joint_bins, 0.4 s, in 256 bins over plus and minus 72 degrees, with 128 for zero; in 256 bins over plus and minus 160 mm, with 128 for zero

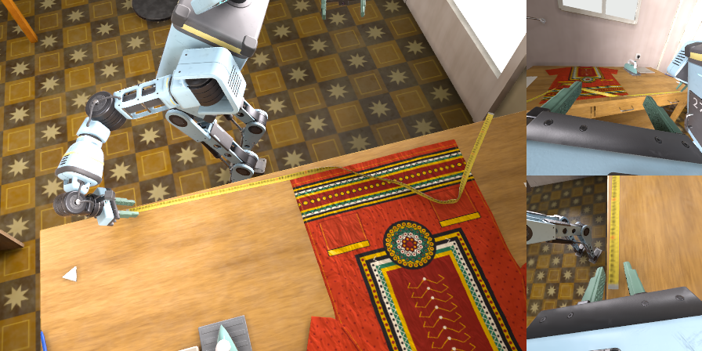R joints -50 10 85 84 -70 105 -117, -145 -571 26, 52 37 -77, 58 -81 1, 34. L joints 62 54 -25 128 121 -45 136, 416 110 289, 13 -99 -7, -99 -12 -12, 110. Torso joints 419. Camera 463 -1029 1319, -15 45 -88, 98 21 -6

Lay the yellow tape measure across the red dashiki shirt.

129 128 126 126 126 127 126 78 128 128 128 128 128 128 128 255 128
